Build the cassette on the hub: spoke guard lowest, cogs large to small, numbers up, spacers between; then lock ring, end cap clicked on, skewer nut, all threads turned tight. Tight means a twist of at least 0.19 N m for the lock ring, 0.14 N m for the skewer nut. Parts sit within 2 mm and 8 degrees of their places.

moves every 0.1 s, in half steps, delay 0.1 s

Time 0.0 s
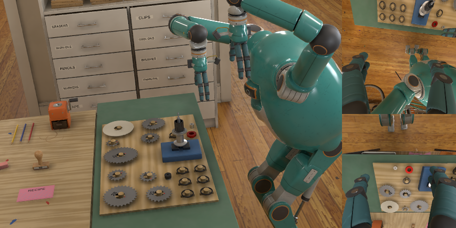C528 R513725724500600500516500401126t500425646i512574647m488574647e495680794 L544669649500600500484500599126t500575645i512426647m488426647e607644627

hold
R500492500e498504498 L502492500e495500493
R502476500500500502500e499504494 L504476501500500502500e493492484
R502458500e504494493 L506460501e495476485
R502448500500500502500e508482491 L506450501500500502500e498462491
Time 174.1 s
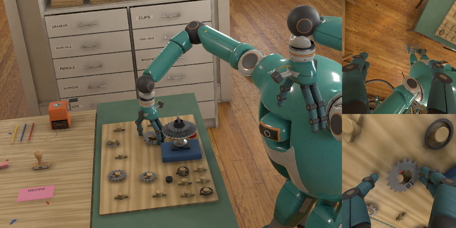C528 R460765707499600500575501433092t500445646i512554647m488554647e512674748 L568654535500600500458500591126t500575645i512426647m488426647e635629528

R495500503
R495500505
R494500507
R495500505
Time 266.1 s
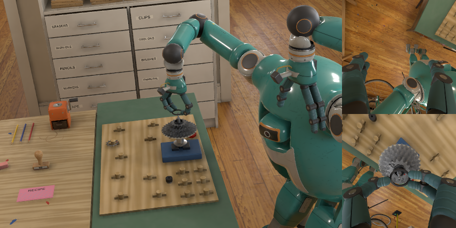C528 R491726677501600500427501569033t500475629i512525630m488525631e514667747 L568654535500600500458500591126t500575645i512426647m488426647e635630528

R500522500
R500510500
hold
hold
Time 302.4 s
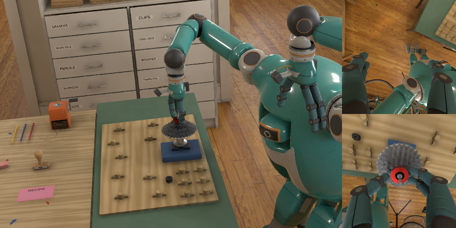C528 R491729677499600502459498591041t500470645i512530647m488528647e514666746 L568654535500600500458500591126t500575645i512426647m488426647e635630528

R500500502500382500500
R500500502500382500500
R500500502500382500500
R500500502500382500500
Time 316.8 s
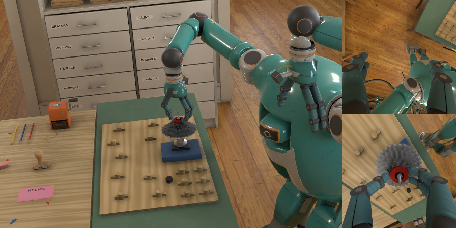C528 R491729677502600499590498457040t500471646i512528647m488528647e515665747 L568654535500600500458500591126t500575645i512426647m488426647e635630528

R500500500500468500500t500502500i500498500m500499500
R500500500500490500500t500509497i500494498m500494498
Rt500519494i500487496m500485496
Rt500528488i500480493m500478493
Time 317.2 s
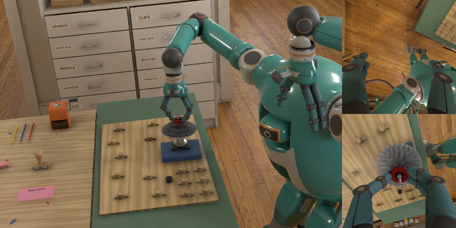C528 R491729677502600500597498476031t500476645i512524646m488525646e515665747 L568654535500600500458500591126t500575645i512426647m488426647e635630528

R500502498500508500500
R500502498500548500500t500523491i500485496m500481494
R498506500500592500500t500516494m500486496
R500506500500612498500t500516493i500486495m500485495
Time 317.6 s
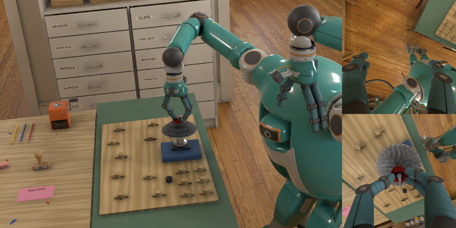C528 R491728677501600499588498453020t500483643i512520645m488520645e515665747 L568654535500600500458500591126t500575645i512426647m488426647e635630528

R500506500500614498500t500517493i500485495
R500506500500616500500t500518492i500484495m500484495
R500506502500616500500
R500506502498616500500t500520491i500483494m500483494
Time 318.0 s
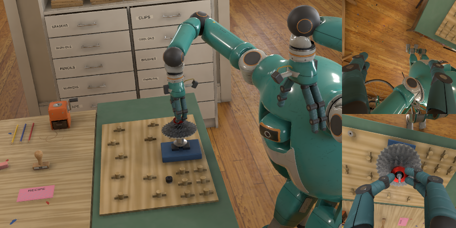C528 R491728677500600499522499402020t500483644i512520646m488520646e516665748 L568654535500600500458500591126t500575645i512426647m488426647e635630528

R500506502500616500500
R500506500500616498500
R500506500500616498500
R500506500500616500500
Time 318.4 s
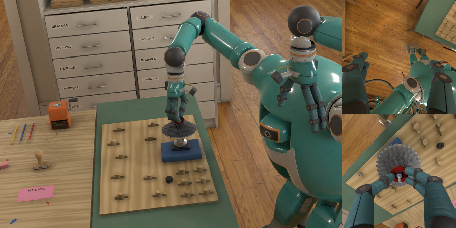C528 R491728677499600499440498420020t500483644i512520646m488520646e517665748 L568654535500600500458500591126t500575645i512426647m488426647e635630528

R500506500500616500500
R500506500500616500500
R500506500500612500500
R502506500500588500500
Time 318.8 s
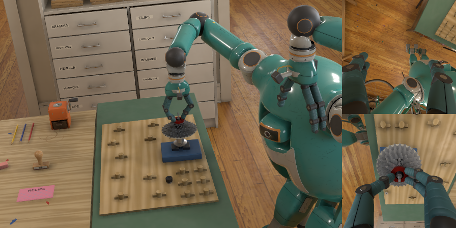C528 R491728677498600500400498494020t500483644i512520646m488520646e516665748 L568654535500600500458500591126t500575645i512426647m488426647e635630528

R502506500500562498500
R502506502500534498500
hold
R502506502500504500500
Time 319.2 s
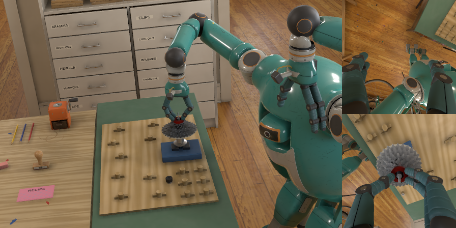C528 R491728677498600501405498532020t500483644i512520646m488520646e515666747 L568654535500600500458500591126t500575645i512426647m488426647e635630528

hold
Rt500519491i500484494
R500504500t500512495i500490496m500489496
R500500500t500497500i500501500m500501500
Rt500487502i500510501m500509501
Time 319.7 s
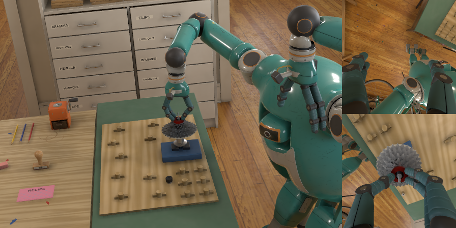C528 R491728677498600501405498532020t500483644i512520646m488520646e515666747 L568654535500600500458500591126t500575645i512426647m488426647e635630528

R500500500t500485502i500511501m500511501
Rt500484502i500511501m500511501
Rt500492501i500505500m500505500
R500498500t500499500
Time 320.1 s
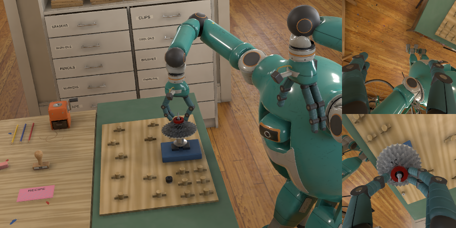C528 R491728677498600501405498533043t500469646i512529647m488529647e515666747 L568654535500600500458500591126t500575645i512426647m488426647e635630528

R500484502
R501466506500502500500t500504500i500495500m500496500
R506456528500506500500t500505500m500495500
R514458558500512502500t500505500i500495500
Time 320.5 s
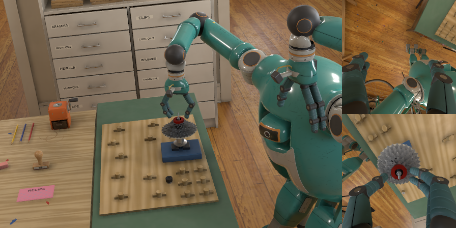C528 R491724678498600501406498533045t500468646i512530647m488530646e516665748 L568654535500600500458500591126t500575645i512426647m488426647e635630528

R522476590502518502500t500505500i500495500m500495500
R528504610502522502500t500505500i500495500m500495500
R530538611502522502500t500501500i500499500m500499500e635454520
R525564603504522503500t500508498i500494499m500495499e605470508
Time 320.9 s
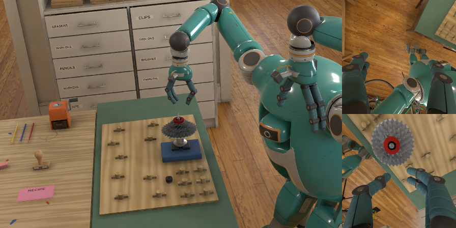C528 R496720696497600502411496545033t500474646i512524647m488524646e540653755 L568654535500600500458500591126t500575645i512426647m488426647e635630528

R522584590504524503500t500502500i500498500m500498500e568478498
R520596580504524503500t500507498i500494499m500495499e536482495
R518604569504522503500t500499501i500501501m500500501e505488495
R516602559502522502500i500501500e482496496
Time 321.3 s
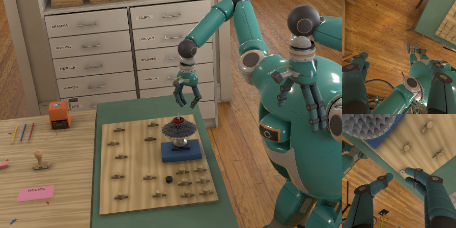C528 R501737716495600504420494560025t500479645i512520646m488521646e556647755 L568654535500600500458500591126t500575645i512426647m488426647e635630528

R512584539502516502500e471506500
R508562522502508500500
R504540511
R501522504
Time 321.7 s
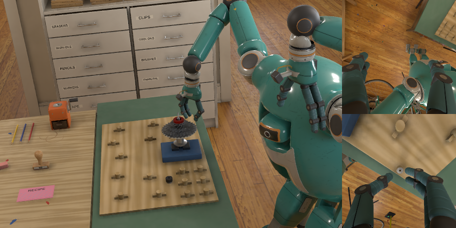C528 R504756725495600505428493569026t500478646i512521646m488522647e551648755 L568654535500600500458500591126t500575645i512426647m488426647e635630528

R500508500
hold
R500500498
hold
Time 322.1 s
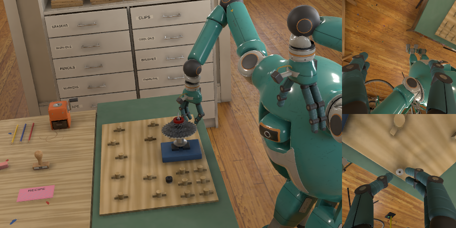C528 R504759726495600505428492569026t500478646i512521646m488522647e549649755 L568654535500600500458500591126t500575645i512426647m488426647e635630528

hold
hold
R498502500
R498508500
R498510500
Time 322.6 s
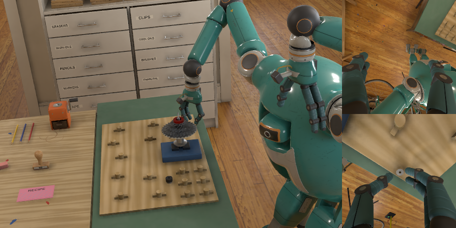C528 R504759725495600505428492569026t500478646i512521646m488522647e549649755 L568654535500600500458500591126t500575645i512426647m488426647e635630528

R500510500
R500510500
R500510500
R500510500
